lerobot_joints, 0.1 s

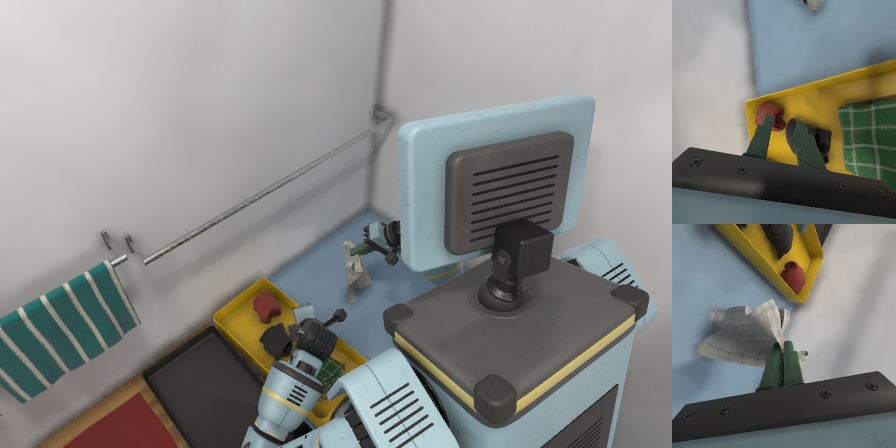R joints 49 0 -21 116 29 -95 64, 518 -20 215, 48 56 -67, 23 66 72, 3. L joints 36 44 -38 136 15 -78 -44, 451 193 127, 71 -16 -68, -67 14 -73, 30. Torso joints 456. Base. Camera -122 456 1099, 60 -39 -70, -52 -85 2
{"right_j1.pos": 48.7, "right_j2.pos": -0.1, "right_j3.pos": -21.1, "right_j4.pos": 115.6, "right_j5.pos": 29.0, "right_j6.pos": -94.7, "right_j7.pos": 63.9, "right_grip.pos": 2, "left_j1.pos": 36.2, "left_j2.pos": 44.2, "left_j3.pos": -38.2, "left_j4.pos": 136.3, "left_j5.pos": 14.7, "left_j6.pos": -77.5, "left_j7.pos": -44.5, "left_grip.pos": 27, "t1.pos": 455.9, "forward.pos": 0.0, "left.pos": 0.0, "turn_left.pos": 0.0}

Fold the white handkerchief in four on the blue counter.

{"right_j1.pos": 50.3, "right_j2.pos": -2.2, "right_j3.pos": -22.1, "right_j4.pos": 113.3, "right_j5.pos": 27.9, "right_j6.pos": -93.1, "right_j7.pos": 64.4, "right_grip.pos": 3, "left_j1.pos": 36.2, "left_j2.pos": 44.2, "left_j3.pos": -38.2, "left_j4.pos": 136.3, "left_j5.pos": 14.7, "left_j6.pos": -77.5, "left_j7.pos": -44.5, "left_grip.pos": 27, "t1.pos": 455.9, "forward.pos": 0.1, "left.pos": 0.1, "turn_left.pos": 0.0}
